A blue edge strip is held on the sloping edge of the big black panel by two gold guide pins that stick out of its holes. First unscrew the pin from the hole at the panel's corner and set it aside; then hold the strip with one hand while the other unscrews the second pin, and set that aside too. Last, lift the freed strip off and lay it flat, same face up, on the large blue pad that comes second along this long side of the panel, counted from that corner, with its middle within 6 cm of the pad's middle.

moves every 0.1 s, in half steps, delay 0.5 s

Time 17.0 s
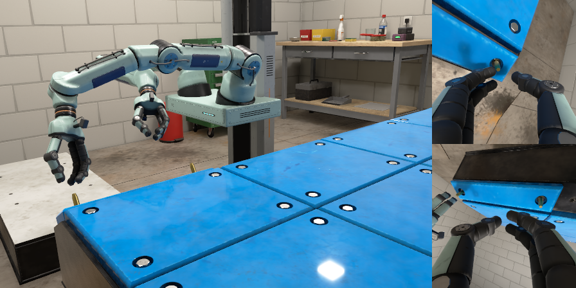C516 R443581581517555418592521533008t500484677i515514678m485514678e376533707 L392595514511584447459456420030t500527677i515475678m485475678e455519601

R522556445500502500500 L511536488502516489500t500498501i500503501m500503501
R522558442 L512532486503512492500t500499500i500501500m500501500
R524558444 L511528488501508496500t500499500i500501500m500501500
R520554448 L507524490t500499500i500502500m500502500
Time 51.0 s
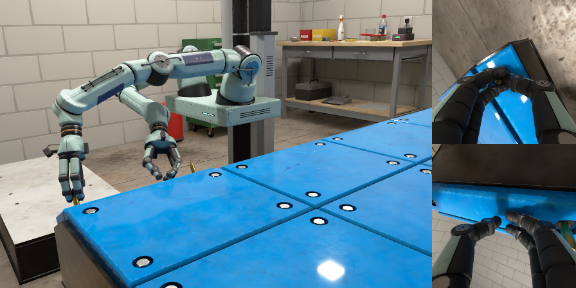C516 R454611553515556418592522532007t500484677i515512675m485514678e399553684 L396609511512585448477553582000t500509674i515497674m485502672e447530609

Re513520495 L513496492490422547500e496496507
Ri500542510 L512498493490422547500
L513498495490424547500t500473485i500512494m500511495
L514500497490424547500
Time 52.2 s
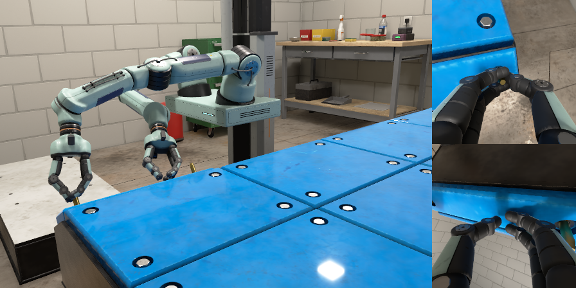C516 R455611553515556418592522532006t500484677i515511675m485514678e399552683 L395607509511584447416479449000t500511676i515502673m485503674e446536612

R513526495 L503506502t500505501i500479506m500480505
L503506499t500501500i500481505m500483504
Li500498501m500497501
R516526494 L499502497t500499500i500505499m500504499
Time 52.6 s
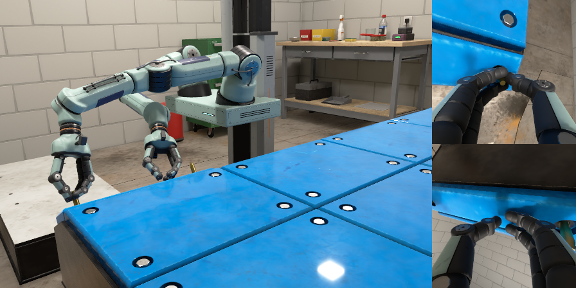C516 R455611553515556418592522532006t500484677i515511675m485514678e399552683 L395607509511584447436465432000t500516676i515494674m485494674e446537611

Li500507498m500506499
R513526495 L498502499501504498500i500505499
R514526493 L501502498502518489500
L500504500504538476500
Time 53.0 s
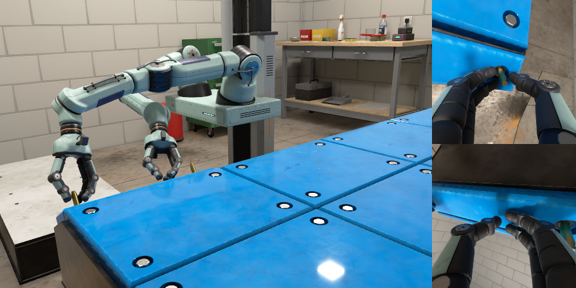C516 R455611553515556418592522532006t500484677i515511675m485514678e399552683 L396607509512584448436466431024t500521677i515474680m485475679e447537611

L498504499506556466500
L498504499509566458500e507486493
L500504500511572455500
R513526495 L500504500510574453500e504478491
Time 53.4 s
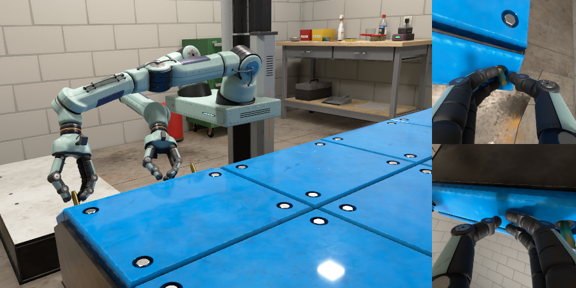C516 R455611553515556418592522532006t500484677i515511675m485514678e399553683 L396607509511584448431468434017t500520677i515481678m485481678e446537611

Re510528499 L500506500510576453500e506474492
L499502502511578452500e506472487
L502504501511576452500
L500502500510574453500
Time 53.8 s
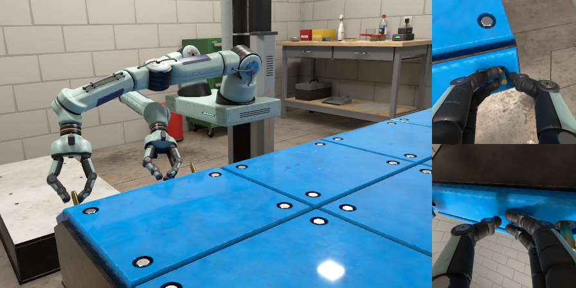C516 R455611553515556418592522532006t500484677i515511675m485514678e399552683 L396607509511584448404496473017t500520677i515481678m485481678e447535610

L502506501511572455500
L502504501510572456500
L503504499510574453500
L500502500510576453500
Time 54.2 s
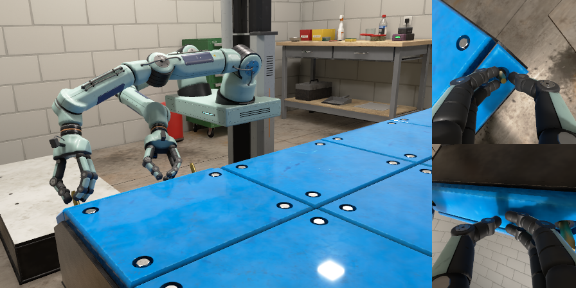C516 R455611553515556418592522532006t500484677i515511675m485514678e399553684 L396608510511584447409530528016t500520677i515481678m485481678e448530608

L504504498510576453500
L503502499511574455500
L503502499511572455500
L502502497510572453500
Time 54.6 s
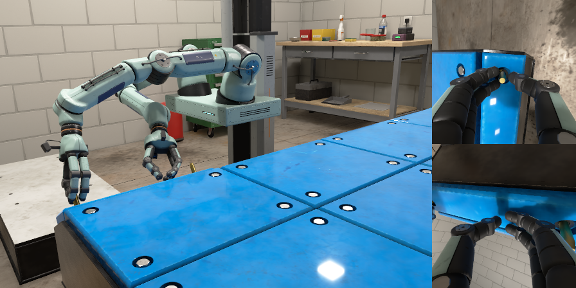C516 R455611553515556418592522532006t500484677i515511675m485514678e399553684 L396608510512584447452551571016t500520677i515481678m485481678e448528608

L502502497508574455500
L502504497510574456500
L501502498511572455500
L502502497510572453500
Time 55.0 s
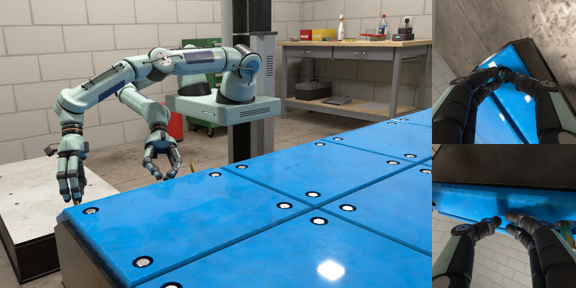C516 R455611553515556418592522532006t500484677i515511675m485514678e399553684 L397608510511584448515551585016t500520677i515481678m485481678e448526608

L502502497510574453500
L502500497508574455500
L501502496510572456500e513496485
L499502497510570456500
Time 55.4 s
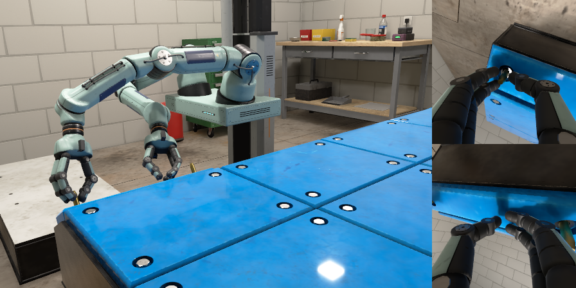C516 R455611553515556418592522532006t500484677i515511675m485514678e399553684 L397608510511584448571530564016t500520677i515481678m485481678e449525607

L501502496510570456500e513502485
L499502497508570455500
L499502494507570457500
L498504496510570456500
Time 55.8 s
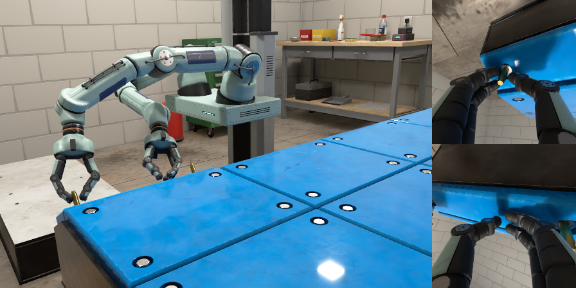C516 R455611553515556418592522532006t500484677i515511675m485514678e399553684 L397608510511584447599497516016t500520677i515481678m485481678e451524605

L498502496510570456500
Ri500543509 L499504497510570456500
L497502498509570458500
L497502498509570458500
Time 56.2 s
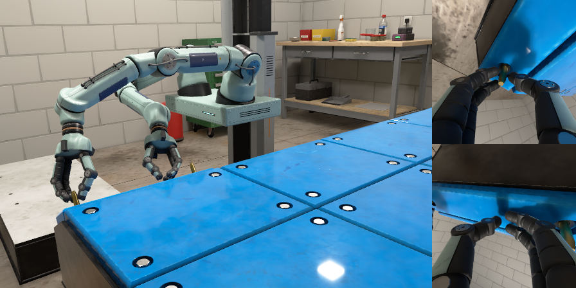C516 R455611553515556418592522532006t500484677i515511675m485514678e399553684 L397607509511584447587466465016t500520677i515481678m485481678e453524603

L498502499508570455500e509510487
L499504497508572455500
L498502496510574453500e516512484
Ri500543510 L497502498508566460500
